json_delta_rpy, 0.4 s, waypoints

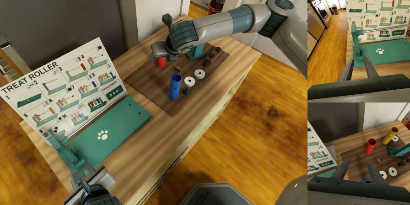R 737 -200 1068, 52 -21 -83, -49 -87 -8, 69. L 627 313 989, 74 -1 -67, -1 -100 0, 40. Base. Camera 358 244 1623, 37 -40 -84, -73 -68 0

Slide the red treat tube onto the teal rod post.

{"right": {"position": {"x": 29.5, "y": -102.2, "z": -31.2}, "rotation": {"roll": -12.2, "pitch": -12.0, "yaw": 9.3}, "grip": 0.56}, "left": {"position": {"x": -0.1, "y": -1.0, "z": 0.1}, "rotation": {"roll": 0.0, "pitch": 0.1, "yaw": 0.0}}, "base": {"forward": 0.0, "left": 0.1, "turn_left": 0.0}}
